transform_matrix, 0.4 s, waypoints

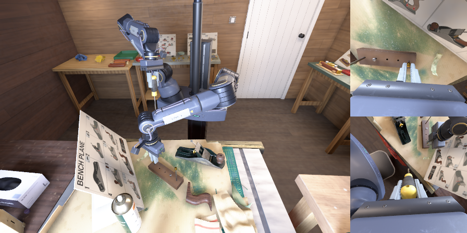R 303 -140 318, 25 7 -97, 92 -34 21, 32. L 557 -46 65, 0 0 -100, -32 -95 0, 10. Base. Camera 971 238 670, -75 -30 -59, -34 94 -5
right matrix: 0.313 0.916 0.251 0.303 0.938 -0.340 0.069 -0.140 0.149 0.214 -0.966 0.318; gripper: 0.032
left matrix: 0.946 -0.325 -0.002 0.557 -0.325 -0.946 0.005 -0.046 -0.003 -0.004 -1.000 0.065; gripper: 0.010
base: 0.000 0.000 0.000

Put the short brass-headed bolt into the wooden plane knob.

right matrix: 0.313 0.916 0.251 0.303 0.938 -0.340 0.068 -0.140 0.148 0.215 -0.965 0.319; gripper: 0.000
left matrix: 0.946 -0.325 -0.001 0.557 -0.325 -0.946 0.004 -0.047 -0.002 -0.004 -1.000 0.076; gripper: 0.000
